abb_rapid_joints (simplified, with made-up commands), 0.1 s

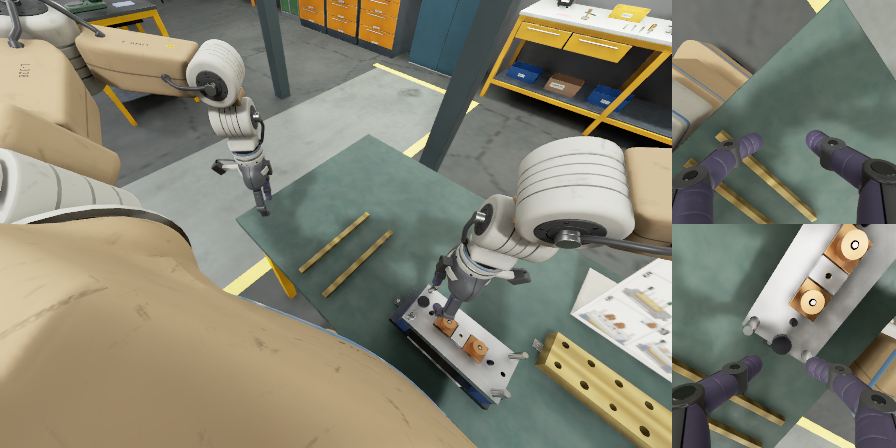R joints 105 -4 -108 101 -68 11 -8, 313 -32 179, -1 0 -100, -93 -38 1, 35, tips 0 -26 146, 0 26 146. L joints 115 70 -123 123 -77 1 2, 288 422 169, 0 -1 -100, 76 65 -1, 36, tips 0 27 146, 0 -26 147. Torso joints 614. Base. Head 35 55. Camera 76 53 632, 47 33 -82, 58 -82 0
T_ROB_R: MoveAbsJ [104.5,-3.9,-108.2,100.6,-68.3,10.6,-7.8], v10, fine, tool0;
T_ROB_R: g_MoveTo 35.2;
T_ROB_R: Set_thumb [0.0,-26.2,145.7];
T_ROB_R: Set_index [0.0,25.5,146.4];
T_ROB_L: MoveAbsJ [114.5,69.9,-123.4,123.2,-76.8,1.2,1.8], v10, fine, tool0;
T_ROB_L: g_MoveTo 35.9;
T_ROB_L: Set_thumb [0.0,26.7,146.4];
T_ROB_L: Set_index [0.0,-25.8,146.9];
Set_torso [614.3];
Set_base [0.0,0.0,0.0];
Set_head [35.3,54.9];

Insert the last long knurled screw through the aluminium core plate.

T_ROB_R: MoveAbsJ [104.5,-3.1,-108.1,101.5,-68.2,10.3,-7.7], v200, fine, tool0;
T_ROB_R: g_MoveTo 35.1;
T_ROB_R: Set_thumb [0.0,-26.3,145.6];
T_ROB_R: Set_index [0.0,25.8,146.3];
T_ROB_L: MoveAbsJ [114.6,69.4,-123.2,123.9,-77.0,1.2,2.8], v200, fine, tool0;
T_ROB_L: g_MoveTo 36.6;
T_ROB_L: Set_thumb [0.0,26.2,146.1];
T_ROB_L: Set_index [0.0,-25.9,146.5];
Set_base [-5.6,-33.4,0.0];
